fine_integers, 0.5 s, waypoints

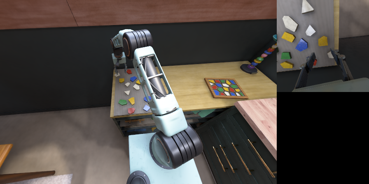R 671 217 929, 11 3 -99, -16 99 2, 65. Base. Head -6 54. Camera -7 128 1540, 58 -6 -81, -10 -100 0
67057,21656,92913,-2372,30241,377,6468,0,0,0,-994,9488

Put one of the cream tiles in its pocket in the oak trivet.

72179,26805,89100,-3985,29587,440,6467,-1,-12,-3,-1006,9461
